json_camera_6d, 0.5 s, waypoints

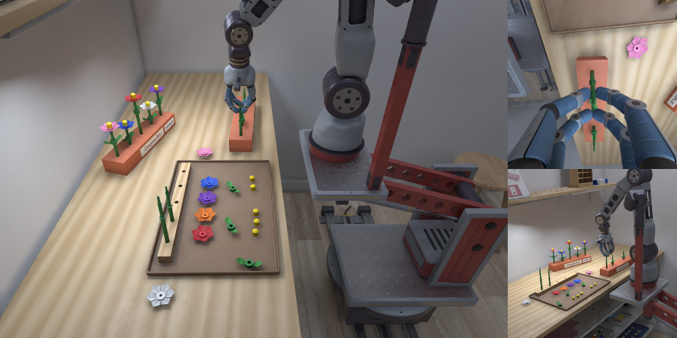R -42 -204 1106, 0 68 74, -100 -3 3, 4, tips 18 -9 147, 18 12 147, -18 7 146, -18 -7 146. Base. Camera 658, 1 -80 -60
{"arm": {"position": [-0.042, -0.204, 1.106], "rotation": [-0.043, 0.736, -0.676, -0.999, -0.031, 0.030], "gripper": 0.004, "thumb": [0.018, -0.009, 0.147], "index": [0.018, 0.012, 0.147], "middle": [-0.018, 0.007, 0.146], "ring": [-0.018, -0.007, 0.146]}, "base": [0.000, 0.000, 0.000]}

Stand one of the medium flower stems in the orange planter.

{"arm": {"position": [-0.042, -0.196, 1.112], "rotation": [-0.043, 0.735, -0.676, -0.999, -0.031, 0.030], "gripper": 0.000, "thumb": [0.018, -0.005, 0.146], "index": [0.018, 0.007, 0.145], "middle": [-0.018, 0.006, 0.145], "ring": [-0.018, -0.006, 0.145]}, "base": [0.000, 0.000, 0.000]}
